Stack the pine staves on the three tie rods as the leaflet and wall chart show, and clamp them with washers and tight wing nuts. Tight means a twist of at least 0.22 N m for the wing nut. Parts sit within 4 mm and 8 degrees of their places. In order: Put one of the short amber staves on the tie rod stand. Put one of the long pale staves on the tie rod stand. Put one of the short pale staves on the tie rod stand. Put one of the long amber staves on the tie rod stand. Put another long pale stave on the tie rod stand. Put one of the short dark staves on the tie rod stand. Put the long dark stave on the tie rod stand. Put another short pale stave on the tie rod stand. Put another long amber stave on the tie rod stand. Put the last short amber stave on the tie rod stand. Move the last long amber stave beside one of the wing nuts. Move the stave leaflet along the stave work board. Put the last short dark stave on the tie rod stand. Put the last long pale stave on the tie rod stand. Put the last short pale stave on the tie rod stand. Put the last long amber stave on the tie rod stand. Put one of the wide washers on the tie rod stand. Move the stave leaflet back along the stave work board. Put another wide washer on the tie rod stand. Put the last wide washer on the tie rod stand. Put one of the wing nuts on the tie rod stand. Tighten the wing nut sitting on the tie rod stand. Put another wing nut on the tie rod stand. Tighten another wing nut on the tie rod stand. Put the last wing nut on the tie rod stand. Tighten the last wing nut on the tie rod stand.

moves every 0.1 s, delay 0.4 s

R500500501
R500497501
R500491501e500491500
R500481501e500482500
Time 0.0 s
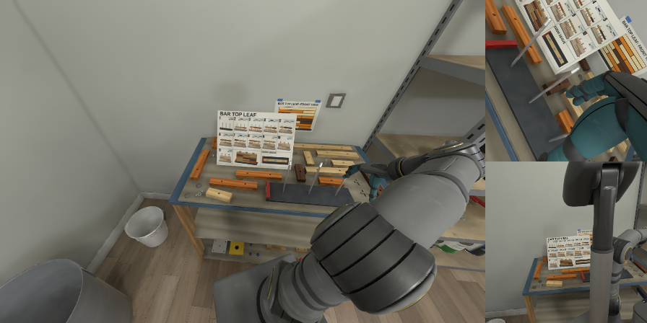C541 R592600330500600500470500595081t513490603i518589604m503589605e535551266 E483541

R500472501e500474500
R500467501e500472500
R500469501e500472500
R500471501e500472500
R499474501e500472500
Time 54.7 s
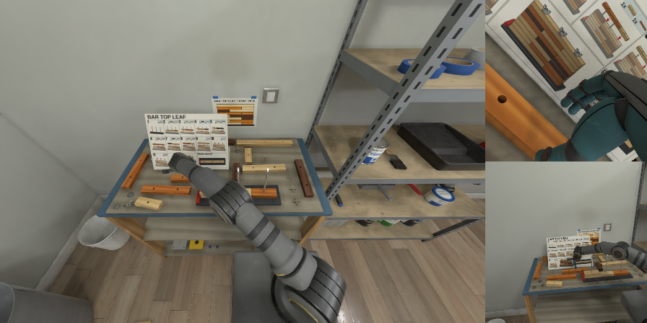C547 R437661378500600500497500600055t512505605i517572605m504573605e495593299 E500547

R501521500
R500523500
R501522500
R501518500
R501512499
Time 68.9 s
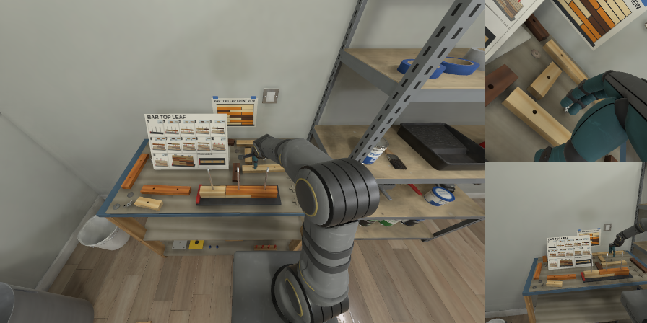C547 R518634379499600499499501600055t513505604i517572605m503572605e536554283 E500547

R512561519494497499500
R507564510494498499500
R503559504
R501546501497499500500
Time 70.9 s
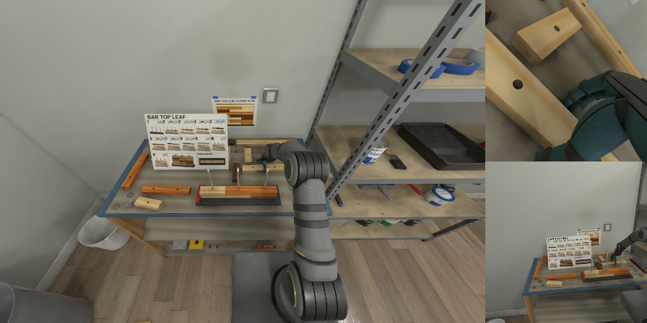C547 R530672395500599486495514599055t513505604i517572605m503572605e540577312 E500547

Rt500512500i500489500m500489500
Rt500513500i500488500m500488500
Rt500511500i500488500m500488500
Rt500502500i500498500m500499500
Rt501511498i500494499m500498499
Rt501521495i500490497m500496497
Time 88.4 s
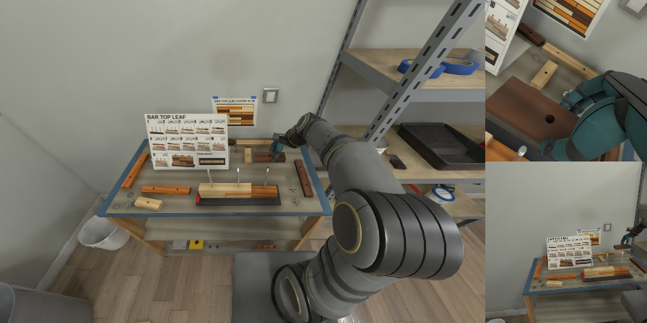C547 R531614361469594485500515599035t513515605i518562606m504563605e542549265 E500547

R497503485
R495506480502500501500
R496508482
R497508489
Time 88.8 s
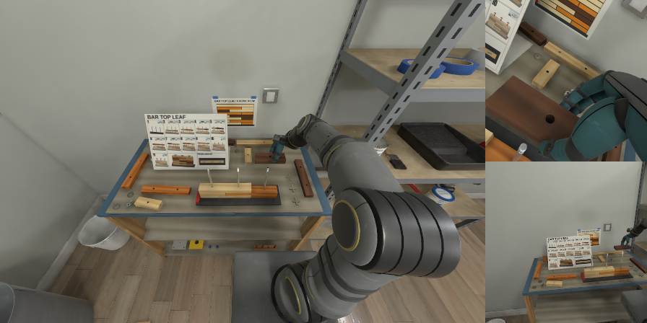C547 R532615361469594485500516599036t513515605i518562606m504563605e542549266 E500547

R499507495
R500506499
R501506500
R501507501
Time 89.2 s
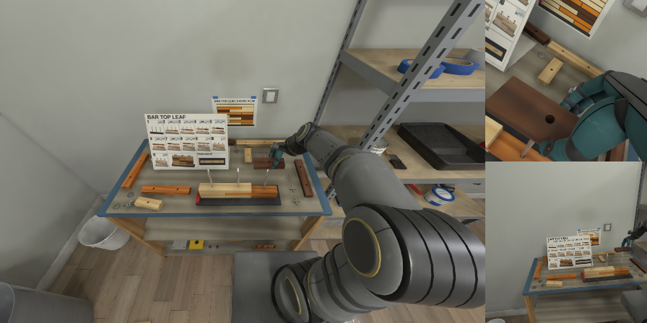C547 R530617355468594487500514599036t513514605i518562606m504563605e544548260 E500547

R501506501
R501505501
hold
hold
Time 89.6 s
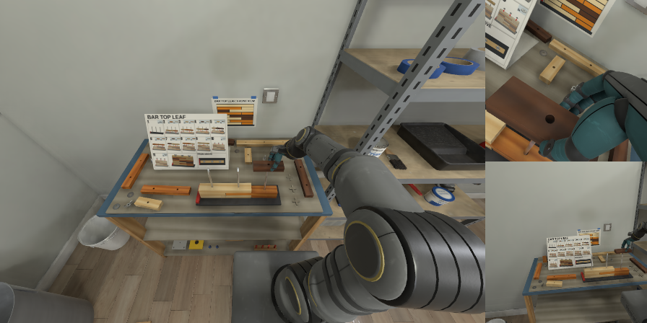C547 R530619354468594487500514599036t513514605i518562606m504563605e544548260 E500547

hold
R500503500
R500506500501500500500
R500509500
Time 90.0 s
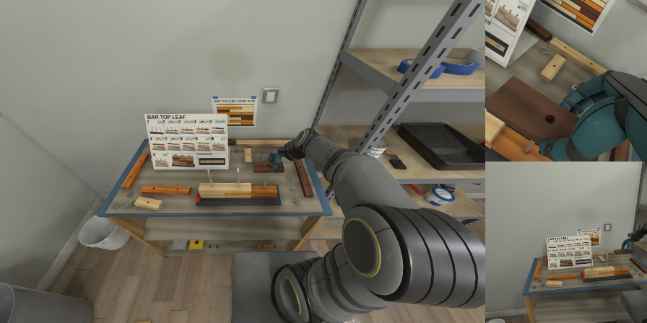C547 R530621354468594487500514599036t513514605i518562606m504563605e544548260 E500547

R501509501
R501509501
R501509501
hold
hold
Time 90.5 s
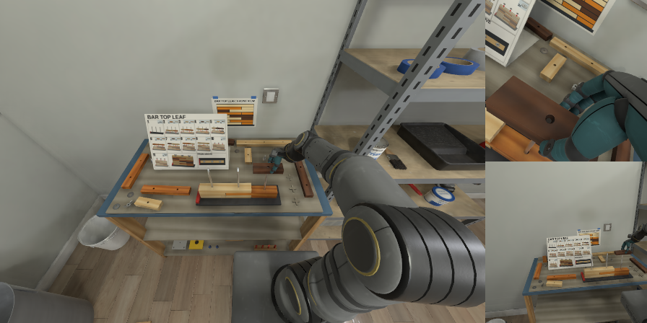C547 R530623354468594488500513599036t513514605i518562606m504563605e544548261 E500547

R500501500
hold
hold
hold
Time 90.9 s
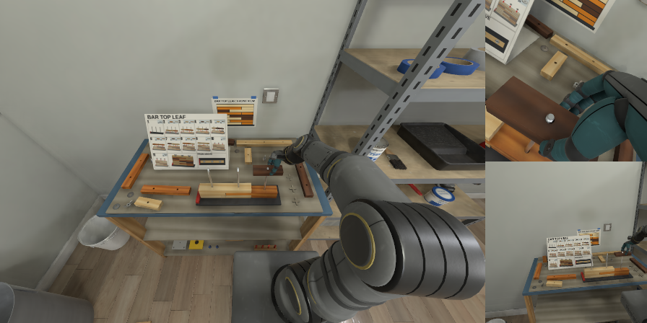C547 R530626354468594488500513599036t513514605i518562606m504563605e543548262 E500547

R501508501500500501500
R501518501499499502500
R501533501
R501544501
R500551501
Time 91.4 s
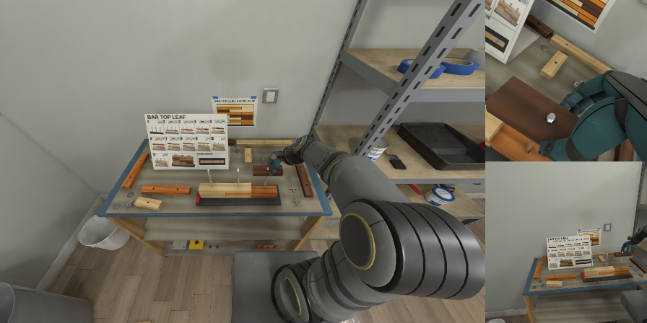C547 R530626354468594488500513599036t513514605i518562606m504563605e543548262 E500547

R501551500t502520496i500488498m500493498
R502541500t502522495i500487497m500492498
R504529499t502524493i500485496m500491497
R504519500t502524494
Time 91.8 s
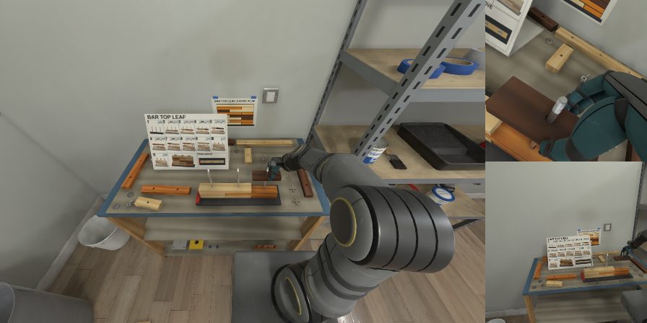C547 R530637354467593486498514599036t513515605i518562606m504563605e542549267 E500547

R502516500t501517496i499490498m500493498
R501515500i499489498
R501514500i499490498
R502513500t500518496i500489498
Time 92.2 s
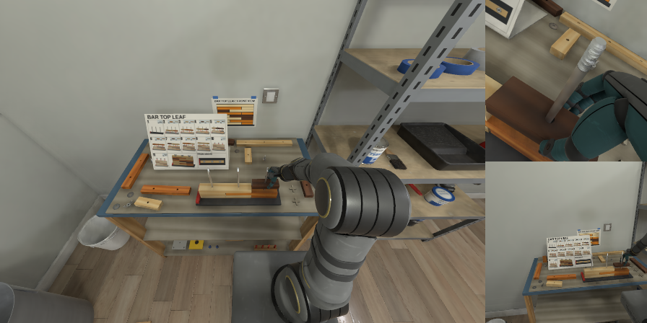C547 R530651354467593486498514599035t514515605i518562605m503563605e541551277 E500547

R502510500t500520495i500487497m500493498
R502507501t500522495i500486497m500492498
Rt500523494i499485496
hold
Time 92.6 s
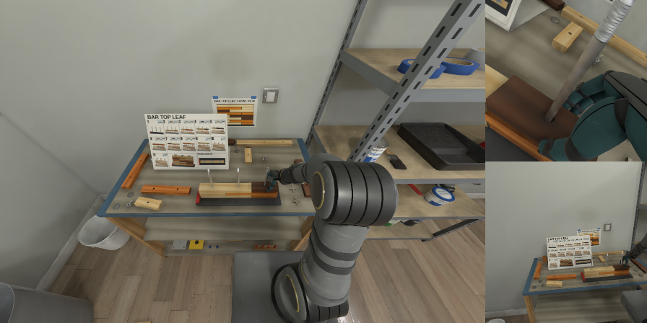C547 R530656354467593487498514599036t514515605i518562606m503563605e540552281 E500547

hold
R501500500t500518496i500489498m500494498
R501499500t500506499i500497499m500498499
Rt500499500i500501500m500501500
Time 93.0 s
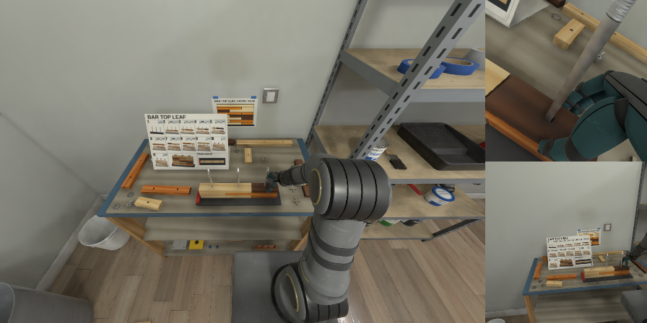C547 R530657354467593487498513599036t514514605i518562605m503563605e540553283 E500547

Rt500499500i500501500m500501500
Rt500498500i500502500m500502500
Rt500498500i500502500m500503500
Rt500495500i500506500m500506500
Rt499493500i500508500m500507500
Rt499495500
hold
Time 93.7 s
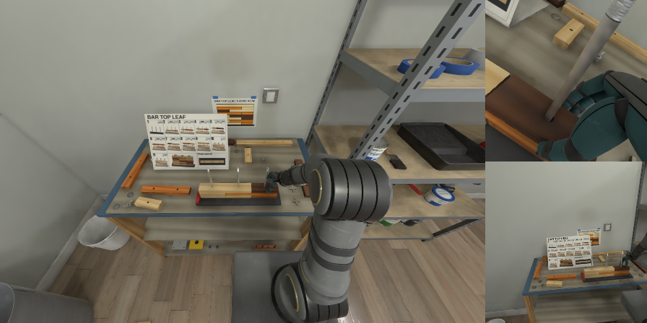C547 R530657354467593487499514599040t514512605i518564605m503564605e540553282 E500547

R501492501
R501479501500501500500t499500500
R506463498501505499500
R514451493501512497500
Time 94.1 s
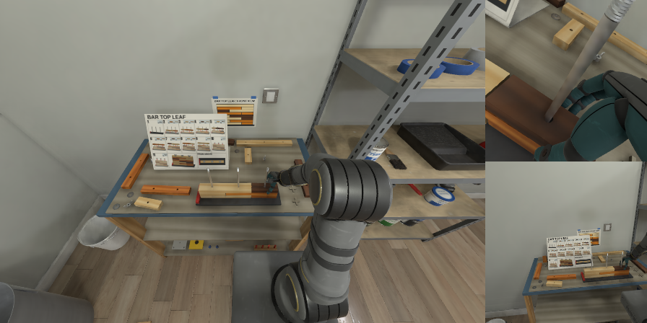C547 R530657354467593487498514599053t514506605i518572605m503572605e540553282 E500547

R528450487501520495500
R542456482501526494500
R554466482501530493500
R561475485501532492500
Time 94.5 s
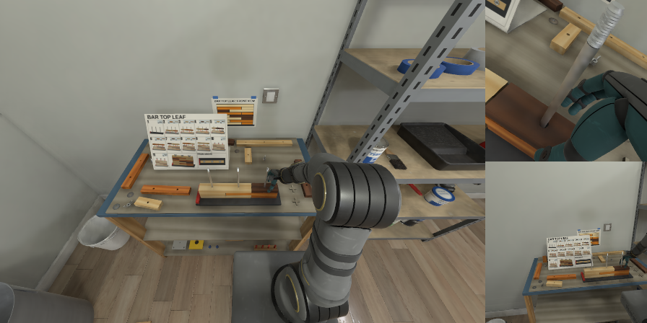C547 R531652354467593487500513599054t513506605i518573605m503572605e540551278 E500547

R563483496500534492500
R560489510498535491500
R555493527497536491500
R547497541496536491500
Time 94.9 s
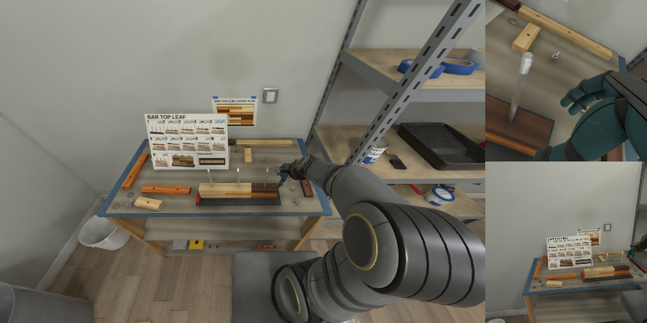C547 R542637349470595497526511596054t513506605i518573605m503572605e544548259 E500547

R541503550496536492500
R536509555496536492500
R531520555496536492500
R527533552495535493500
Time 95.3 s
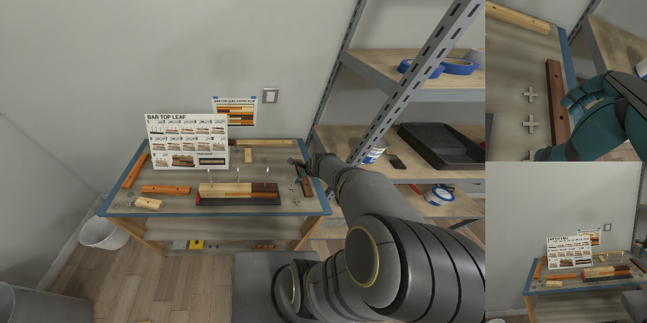C547 R562632351480598506561508579054t513506605i518573605m503572605e542548258 E500547

R522547543495534494500
R516559531495531495500
R509561519495526496500
R504557510496519497500
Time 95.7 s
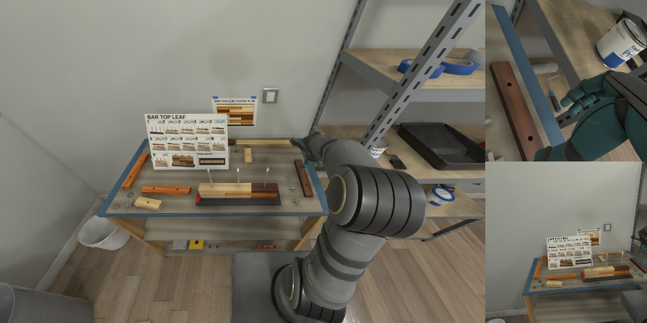C547 R575634368491599506588505547054t513506605i518573605m503572605e546552280 E500547

R502543505498512498500
R501525501
hold
hold
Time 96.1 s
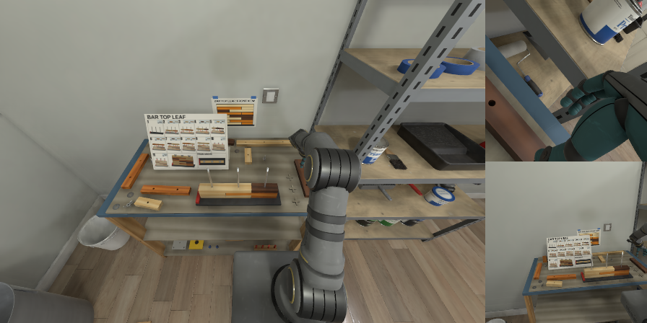C547 R581650379498600502599502512054t513506605i518573605m503572605e546567303 E500547

R500501500
hold
R500501501
R500508502
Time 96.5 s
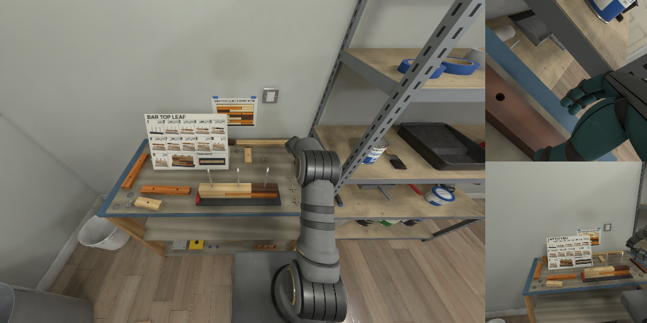C547 R582661380500600500600500502054t513506605i518573605m503572605e545574310 E500547

R500515503499501500500
R500522504
R500523503
R500522501
R500519500
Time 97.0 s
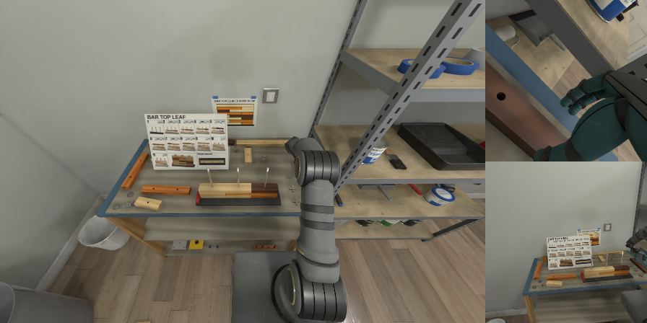C547 R582662381500600500600500502054t513506605i518573605m503572605e545575311 E500547

R501512500
hold
R501501500
hold
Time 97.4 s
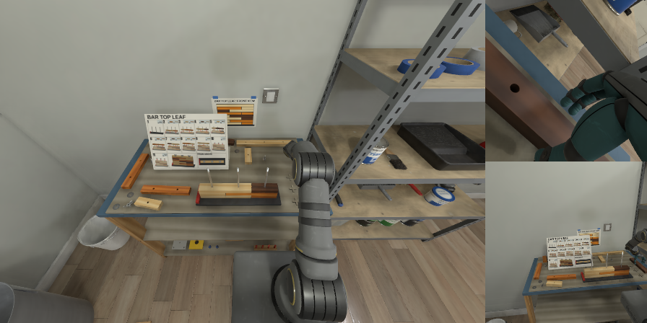C547 R582669381500600499600500501054t513506605i518573605m503572605e545580314 E500547

hold
Rt500505500i500494500m500495500
Rt500511500i500489500m500489500
Rt500511500i500488500m500488500
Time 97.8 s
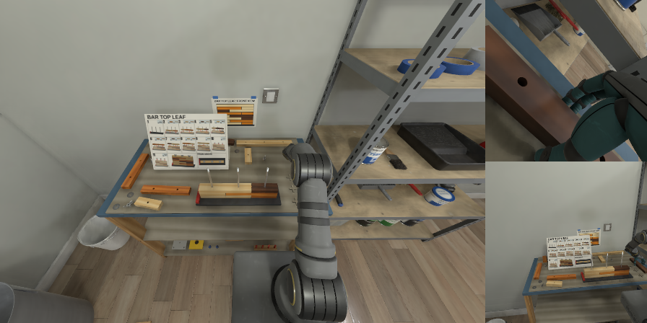C547 R582673382500600499600500501054t513506605i518573605m503572605e545581315 E500547

Rt500511500i500488500m500488500
Rt500500499i500497500m500501500
Rt500509498i499496499m500500499
Rt501518496i499492497m500497498
Rt502523495i499488497m500494498
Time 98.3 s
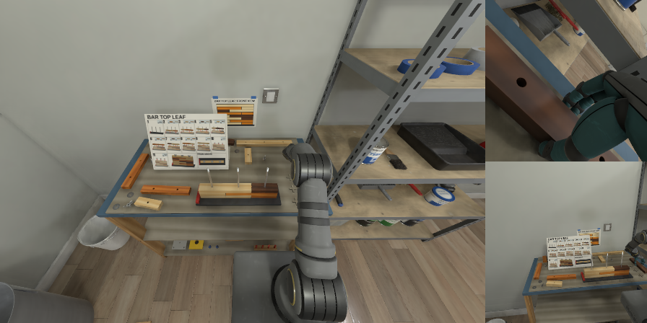C547 R582673382500600499600500501037t513513605i518563606m503563605e545581315 E500547

R501498500t502521495i500487497
R500494500t502522495i500485497m500491498
R500489500
R500483500
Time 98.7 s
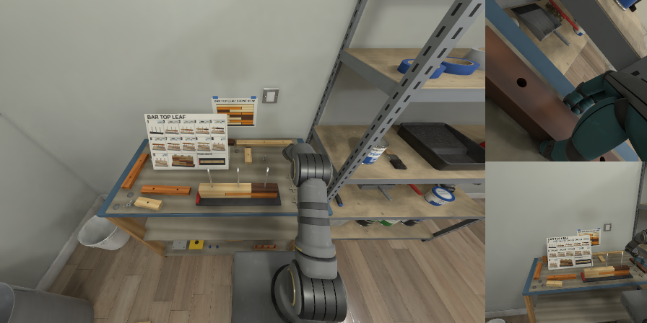C547 R582673381500600499600500501035t513515604i517562605m503563605e545581315 E500547

R501479500
R501476500
R500480500
R500487500
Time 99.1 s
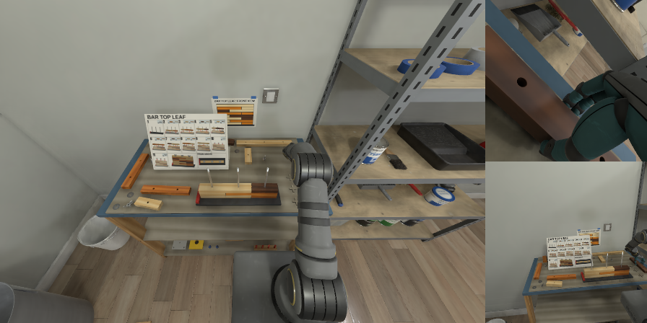C547 R582671382500600500600500501035t513515604i518562605m503562605e545581314 E500547

hold
hold
hold
R490490499500496500500
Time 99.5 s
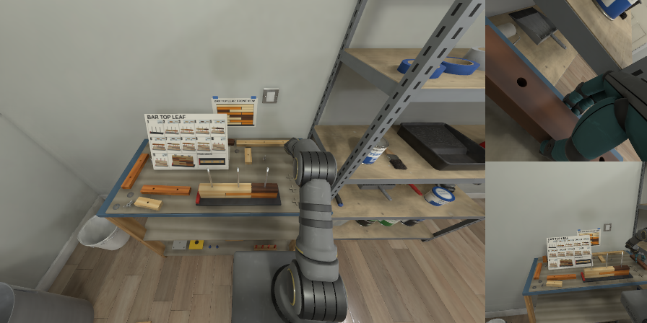C547 R582664382500600500600500501035t513515604i518562605m503562605e545577312 E500547

R479480498500492500500
R464467497500484500500
R455459496500477500500
R450455495500470500500
R449455494500466500500
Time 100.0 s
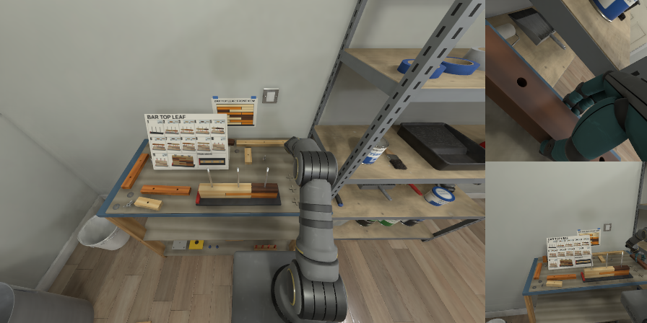C547 R580662381500600499600500503035t513515604i518562605m503562605e544574310 E500547

R450457492500464500500
R450459490499464499500
R451461487499463499500
R452463485500463499500
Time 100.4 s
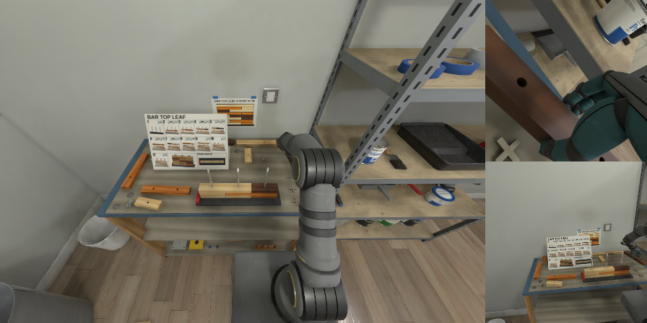C547 R568651380500600500597500524035t513515604i518562605m503562605e541566303 E500547

R452464482500463500500
R452465480500464500500
R450465478499464500500
R449466476499464500500
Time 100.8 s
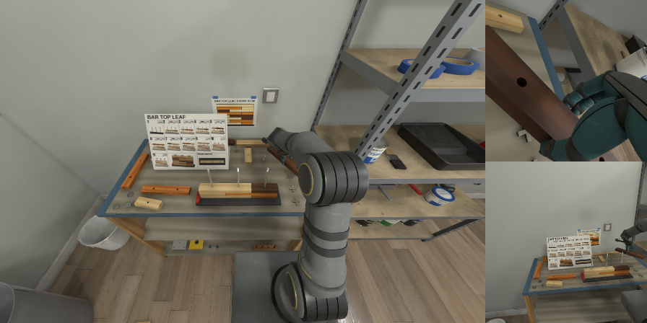C547 R549635377502600500575499566035t513515604i518562605m503562605e539554285 E500547

R447467474500465500500
R447471473500468501500
R453482476500473501500
R461494480499480501500
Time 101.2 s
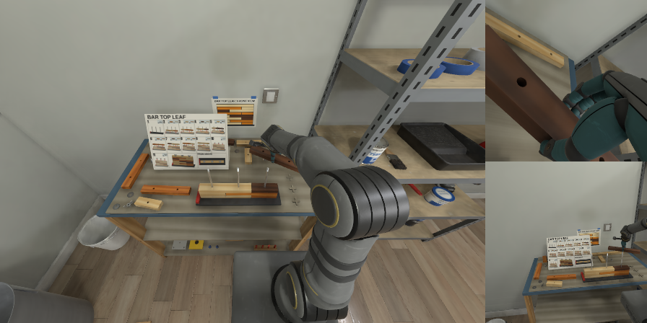C547 R533624370502600501541498591035t513515604i518562605m503562605e539550271 E500547

R476501488499488501500
hold
hold
hold
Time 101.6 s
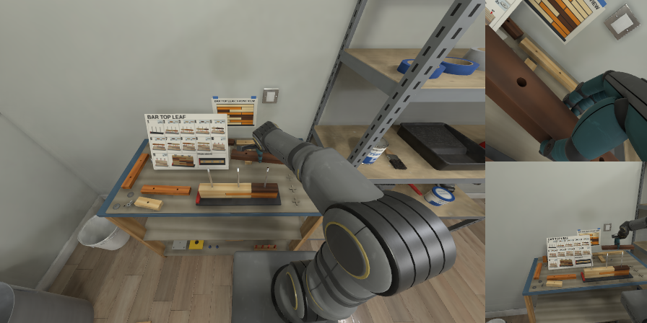C547 R516615361502600502507498600035t513515604i518562605m503562605e539548262 E500547

R501499501500500500500
hold
hold
R501501494
